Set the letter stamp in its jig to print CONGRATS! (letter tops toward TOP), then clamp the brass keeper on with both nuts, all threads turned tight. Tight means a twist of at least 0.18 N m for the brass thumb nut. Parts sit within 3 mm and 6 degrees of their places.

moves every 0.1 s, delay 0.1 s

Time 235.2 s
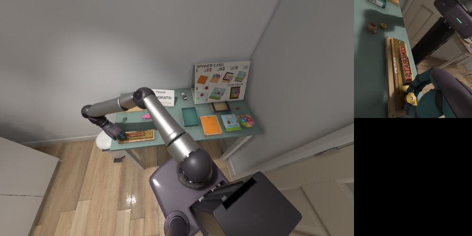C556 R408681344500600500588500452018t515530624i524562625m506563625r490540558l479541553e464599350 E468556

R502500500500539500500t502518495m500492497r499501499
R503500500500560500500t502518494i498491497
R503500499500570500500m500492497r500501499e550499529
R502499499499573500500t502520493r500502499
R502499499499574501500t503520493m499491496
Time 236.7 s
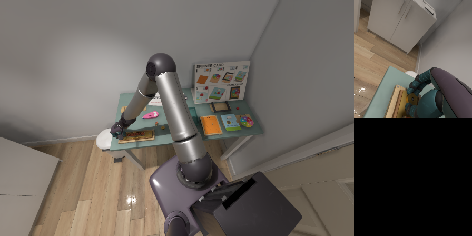C556 R407682343500600498402500522016t514531623i524560624m506563624r490543556l478541551e480554339 E468556

R502500501502550499500e433479412
R502500501502547499500
R502499501501540499500
R503499501501530499500
R502499501501522499500
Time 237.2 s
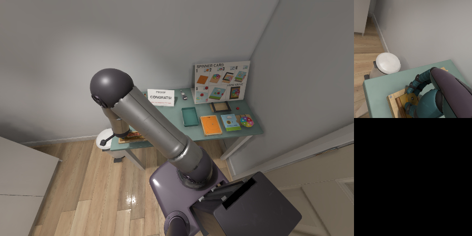C555 R408682344499600499436500576016t515531623i524561625m506563625r490543556l478541551e458549306 E468556

R502500501501518499500t503516495i499493498m500491497
R503500500501517500500t502518494i498492497m500490496
R503500500501517500500t502518495m500490497
R501499500501517500500t501517495m500491497e482515452
R501499500500517500500t501518494m500490496
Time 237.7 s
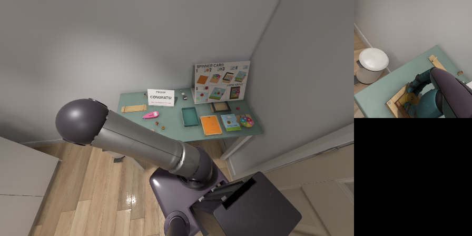C555 R408682344499600500455500590016t517531624i524562625m506563625r490543556l478541551e451552289 E468556

R501499500500521500500t500517494
R502499501500535500500t501512497i499495499m500493498
R502499501500549500500e500504532
R502499500499561500500t501514496
R502500499499566500500t501514496e486524521
